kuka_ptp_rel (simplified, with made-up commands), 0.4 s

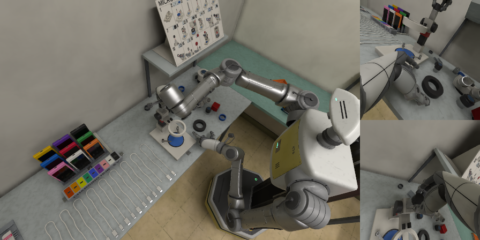R joints 97 24 -73 76 63 -116 115, 735 -35 271, 0 -8 -100, 60 -80 7, 28, tips 15 28 134, 25 72 135, 7 72 136, -11 47 60. L joints 14 12 -61 123 -30 -72 119, 495 -88 50, 40 -77 -50, -89 -46 -1, 64, tips 10 4 134, 16 -106 135, 7 -47 80, -11 -44 71. Torso joints 685. Base. Camera 501 491 995, 13 -54 -83, -94 -34 7

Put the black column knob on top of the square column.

R: PTP_REL {A1 6.09, A2 4.00, A3 -10.16, A4 4.88, A5 8.33, A6 9.30, A7 0.72}
R: GRIP(29.2)
R: SET_thumb({thumb_x 0.9, thumb_y -17.8, thumb_z 3.8})
R: SET_index({index_x 1.3, index_y 9.9, index_z 2.4})
R: SET_middle({middle_x 0.2, middle_y 10.9, middle_z 3.5})
L: PTP_REL {A1 0.01, A2 -0.04, A3 -0.06, A4 0.15, A5 -0.07, A6 -0.16, A7 -0.07}
L: GRIP(64.0)
